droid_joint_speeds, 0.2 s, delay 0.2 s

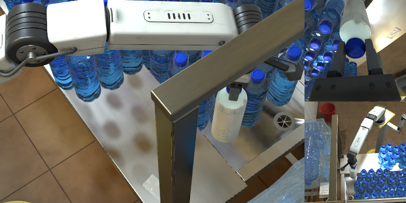R joints -17 56 46 0 78 17, 703 179 218, 0 0 -100, 0 -100 0, 30. Camera 657 -350 1075, -11 48 -87, 99 17 -3

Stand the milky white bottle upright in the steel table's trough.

[0.00, 0.00, 0.00, 0.00, 0.00, 0.00, 1.00]
